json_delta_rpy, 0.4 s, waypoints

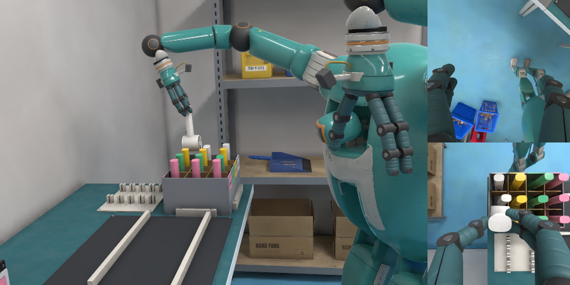R 382 -518 273, -37 22 -90, 46 89 3, 23, tips 0 -20 145, 12 18 146, -12 21 146. L 359 358 318, 0 0 -100, 0 -100 0, 126, tips 0 75 145, 12 -74 147, -12 -74 147. Base. Camera 785 900 497, -32 -92 -23, -94 34 -5

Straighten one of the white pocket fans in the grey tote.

{"right": {"position": {"x": 0.2, "y": -1.0, "z": 4.0}, "rotation": {"roll": 0.0, "pitch": 0.3, "yaw": 0.0}, "grip": 0.06, "thumb": {"thumb_x": 0.0, "thumb_y": 11.9, "thumb_z": -4.0}, "index": {"index_x": 0.0, "index_y": -6.0, "index_z": -2.0}, "middle": {"middle_x": 0.0, "middle_y": -13.1, "middle_z": -3.5}}, "left": {"position": {"x": 0.1, "y": -0.4, "z": -1.7}, "rotation": {"roll": 0.0, "pitch": 0.2, "yaw": 0.0}}, "base": {"forward": 0.2, "left": 0.1, "turn_left": 0.0}}
